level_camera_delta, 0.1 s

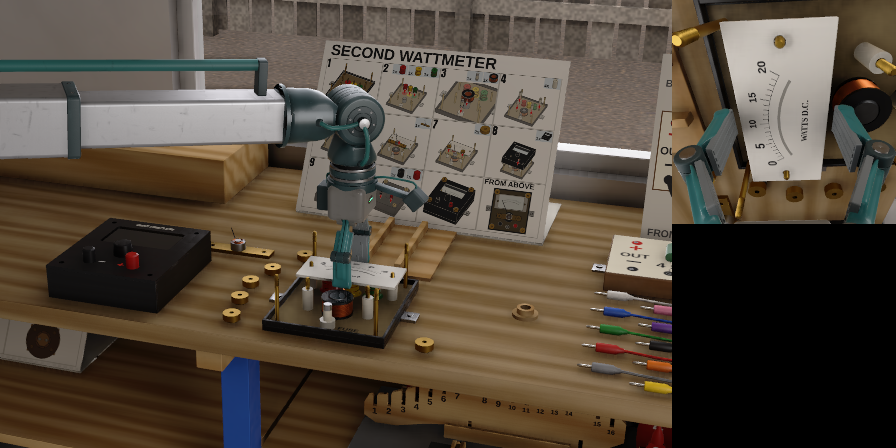R 26 657 1443, 0 100 0, -30 0 -95, 78. Base. Camera 702, 0 38 93, 100 -1 0

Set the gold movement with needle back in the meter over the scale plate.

R499487501500488500500
